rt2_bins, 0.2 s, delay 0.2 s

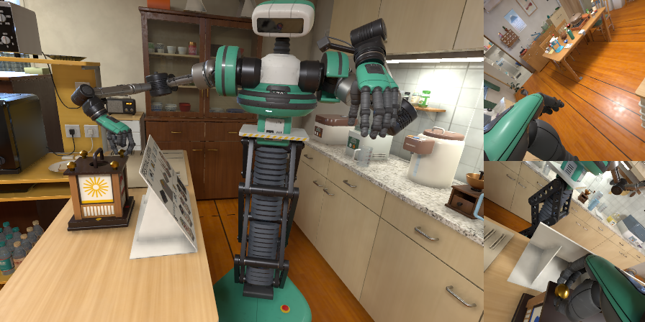R 249 -546 1065, 0 1 -100, -13 99 1, 19, tips 15 29 124, 23 63 125, 6 64 125, -10 40 60, -21 40 54. L 535 167 1268, 0 0 -100, -100 0 0, 96, tips 15 12 123, 21 -106 124, 4 -106 125, -13 -107 122, -28 -104 102. Base. Camera 1145 -35 1367, -95 -8 -32, -10 99 6

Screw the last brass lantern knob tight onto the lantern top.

0 128 128 128 129 128 50 242 128 128 128 128 128 128 128 128 128 128 129 127 128 129 127 128 128 128 128 128 128 0 128 128 128 128 128 128 128 128 128 128 128 128 128 128 128 128 128 128
